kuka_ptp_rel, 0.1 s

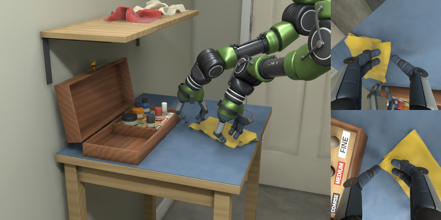R joints -34 -2 76 -32 -47 -157, 437 -82 37, 2 -34 -94, -94 -33 10, 24, tips 0 -21 145, 12 20 146, -12 20 146. L joints -47 -21 94 -30 -67 -63, 286 33 36, 7 -36 -93, 60 76 -25, 24, tips 0 21 146, 12 -20 147, -12 -20 146. Torso joints 839. Base. Camera 92 1270 559, 30 -90 -33, -95 -31 0

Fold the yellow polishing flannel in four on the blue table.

R: PTP_REL {A1 -0.28, A2 -0.88, A3 1.39, A4 -1.10, A5 -1.53, A6 3.68}
R: GRIP(39.6)
L: PTP_REL {A1 0.53, A2 -0.26, A3 0.84, A4 -0.65, A5 1.52, A6 -3.00}
L: GRIP(39.9)
